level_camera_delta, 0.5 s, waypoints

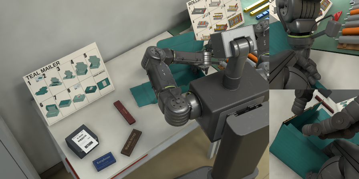R 303 1359 1268, 0 100 0, -94 0 -35, 3, tips 13 33 102, 17 48 105, 3 49 103, -10 49 102, -23 49 92. L 330 1281 1209, 16 99 -4, -1 -4 -100, 15, tips 13 -22 105, 18 -50 106, 4 -50 106, -11 -51 102, -24 -54 92. Base. Camera 1391, -4 76 65, 100 5 0

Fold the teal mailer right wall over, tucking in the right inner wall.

R500502500500500500497t503530483i499480490m501489494r500495498l500498500 L500501498500500500485t501487497i500504498m500502499r500500500l500501500 B500500500
